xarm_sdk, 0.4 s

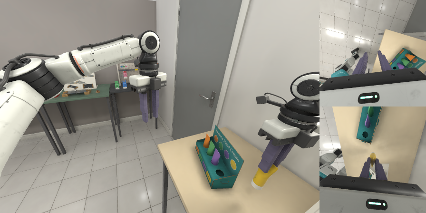R 520 -162 1069, 1 0 -100, 59 -81 1, 18. L 500 245 1157, 0 1 -100, 93 -37 0, 40. Base. Camera 153 39 1396, 81 38 -44, 43 -90 0
right.set_servo_cartesian([519.6, -162.0, 1068.8, 179.6, -0.2, 36.2])
right.set_gripper_position(118)
left.set_servo_cartesian([500.3, 245.0, 1157.4, -179.9, -0.5, 68.5])
left.set_gripper_position(267)
base.move(0.0, 0.0, 0.0)

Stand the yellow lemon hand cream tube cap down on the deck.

right.set_servo_cartesian([514.0, -89.6, 1066.0, 180.2, 0.1, 30.9])
right.set_gripper_position(86)
left.set_servo_cartesian([500.2, 245.2, 1157.5, -179.9, -0.5, 68.5])
base.move(-0.2, 0.0, 0.0)
